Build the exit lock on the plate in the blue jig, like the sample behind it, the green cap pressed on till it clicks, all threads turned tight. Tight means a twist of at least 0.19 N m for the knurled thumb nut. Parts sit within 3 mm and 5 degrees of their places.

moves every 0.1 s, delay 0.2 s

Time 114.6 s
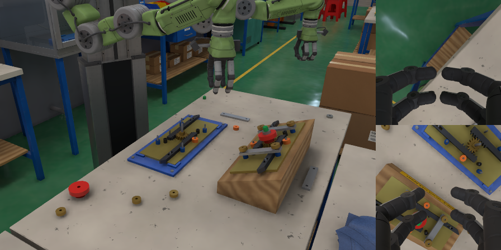C527 R521586481500600500485500599035t519474646i518525646m482525646r482474646e455546515 L631604610500600500512500401005t518511631i518490630m482490630r482510630e554545602

B524483423
B524483422
B524483422
B523484425
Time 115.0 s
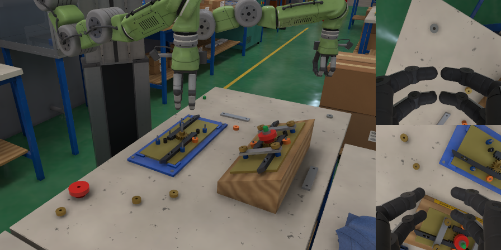C527 R495586452500600500507500600035t519474646i518525646m482525646r482474646e437546499 L630604554500600500490500400004t518510630i518490631m482490631r482509631e553545563

B522485429
B520486434
B518487441
R499499502 B515489451
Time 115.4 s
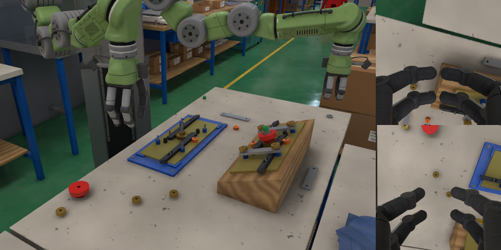C527 R461586428500600500530500595035t519474646i518525646m482525646r482474646e416546488 L616604497500600500468500405004t518510630i518490631m482490631r482510631e543545524

B513492460
B510494470
B506496481
hold
